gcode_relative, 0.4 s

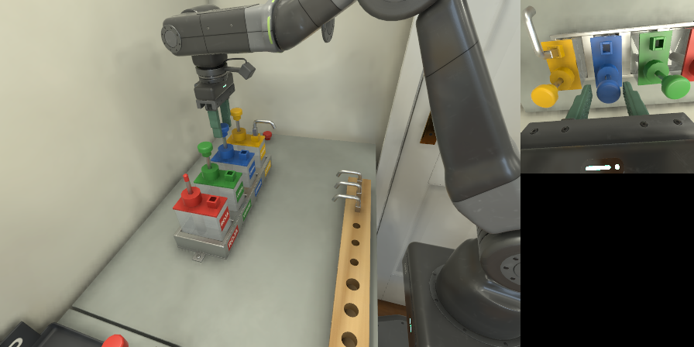R 647 -164 203, 0 0 -100, -1 100 0, 46. Base. Camera 342 376 516, 29 -74 -61, -95 -32 -7

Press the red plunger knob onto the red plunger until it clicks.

G91 G1 X0.3 Y-0.4 Z17.3 A0.0 B0.0 C-0.3 S45.8
